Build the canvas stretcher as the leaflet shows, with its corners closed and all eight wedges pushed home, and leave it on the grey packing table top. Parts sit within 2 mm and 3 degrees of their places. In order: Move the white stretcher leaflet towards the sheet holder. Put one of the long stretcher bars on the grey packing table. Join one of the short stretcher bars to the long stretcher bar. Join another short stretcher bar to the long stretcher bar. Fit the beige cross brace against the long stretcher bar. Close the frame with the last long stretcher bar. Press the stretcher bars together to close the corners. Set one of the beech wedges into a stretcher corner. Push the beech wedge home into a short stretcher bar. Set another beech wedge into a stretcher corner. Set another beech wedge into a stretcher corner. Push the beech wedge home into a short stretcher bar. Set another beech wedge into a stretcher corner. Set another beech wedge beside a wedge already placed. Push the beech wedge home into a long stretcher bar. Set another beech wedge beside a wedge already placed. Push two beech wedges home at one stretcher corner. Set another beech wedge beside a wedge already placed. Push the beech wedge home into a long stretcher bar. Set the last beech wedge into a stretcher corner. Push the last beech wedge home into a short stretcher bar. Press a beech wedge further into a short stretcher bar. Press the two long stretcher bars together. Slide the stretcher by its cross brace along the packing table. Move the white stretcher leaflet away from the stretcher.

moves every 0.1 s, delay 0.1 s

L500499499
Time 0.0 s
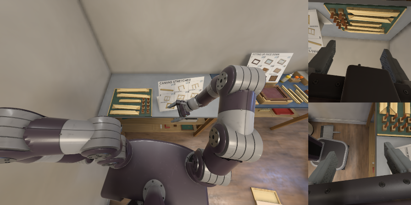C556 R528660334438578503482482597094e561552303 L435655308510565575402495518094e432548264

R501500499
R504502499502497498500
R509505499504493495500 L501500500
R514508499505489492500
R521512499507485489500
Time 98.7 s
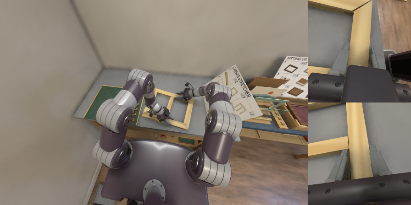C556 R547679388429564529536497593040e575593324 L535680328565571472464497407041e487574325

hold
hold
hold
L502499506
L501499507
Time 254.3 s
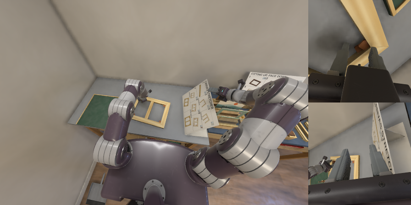C556 R599635367471561573586550492040e583551287 L468714404480590538454457578042e473604344

L499481499499505502500
L499484500498515504500
L498492500497524507500
L498497500497530509500
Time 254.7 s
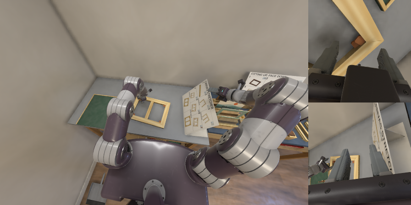C556 R599635367471561574586550492040e582551287 L468708405481590540469456585081e472598344

L498498500497533510500
L498499500498534510500
L497500500498533510500
L497499500498533510500
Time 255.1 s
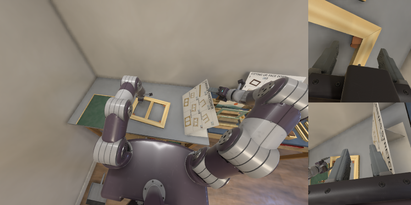C556 R599635367471561573586550492040e583551287 L468708405488589544521459589081e469597343

L498499500499533510500
L498499500500533510500
L498499499500533511500
L497499500501533511500
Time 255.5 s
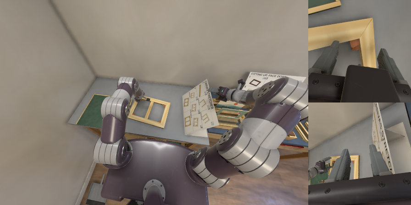C556 R599635367471561573586550492040e583551287 L467708405496588547567467567081e465598340

L497499500502534511500
L497499500502533511500
L496499500503533511500
Re500500501 L495499500504533511500e489521479
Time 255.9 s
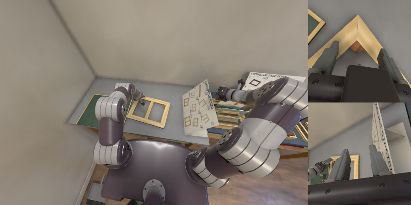C556 R599635367471561573586550492040e583551287 L466708406505587549595481524081e460605332

Re500499501 L494499500505532511500e489521481
L492499502505528510500
L491500502506523508500
L494507501504514504500e493516496
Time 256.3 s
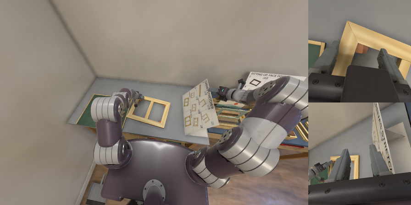C556 R599634367471561573586550492040e583550287 L463707407514585551598497478081e456613324

Re500500501 L497513500502505501500e497513503
L498509500501501500500
hold
hold
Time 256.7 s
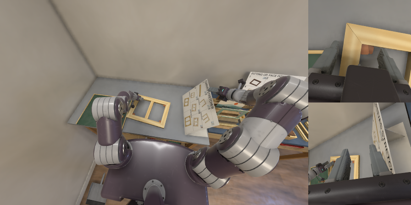C556 R599634367471561573586550492040e583550287 L462711407517584552595500469081e455616325

hold
hold
hold
L500502499
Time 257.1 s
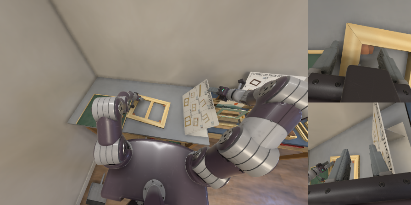C556 R599634367471561574586550492040e583550287 L462711407517584552595500469081e455616325

L500506499500499500500
L500508499499499501500e501501508
L500509498499499501500
L500507499
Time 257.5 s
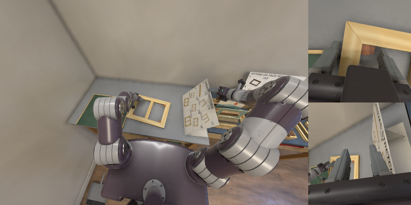C556 R599635367471561574586550492040e583550287 L462715407515585551596500471081e455618327

L500506499500499500500
L500502499500499500500
hold
hold
